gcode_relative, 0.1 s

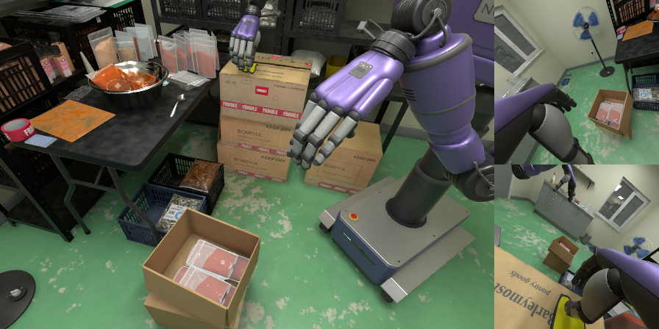R 474 -936 838, 9 11 -99, 74 65 14, 51, tips 27 45 217, 37 121 219, 7 123 219, -22 119 213, -48 123 191. L 743 -80 977, 0 0 -100, -100 0 0, 168, tips 26 19 216, 37 -182 218, 7 -183 219, -22 -184 213, -49 -181 180. Camera 1219 294 1402, -39 -63 -68, -86 50 3

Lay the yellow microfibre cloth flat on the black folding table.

T1 G91 G1 X2.0 Y-1.2 Z-4.7 A0.0 B0.0 C0.0 S41.4
T1 M100 (thumb) -0.1 8.9 -2.2
T1 M100 (index) 0.0 -4.2 -1.0
T1 M100 (middle) 0.0 -2.1 -2.0
